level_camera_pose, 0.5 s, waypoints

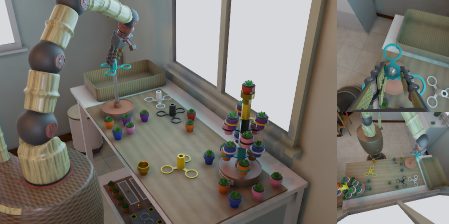R -288 675 1692, -38 87 32, 65 1 76, 29. Base. Camera 992, -1 50 87, 100 2 0
R428669673462587532565501576029 B500500500

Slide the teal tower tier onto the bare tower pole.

R428701673462587532565501576024
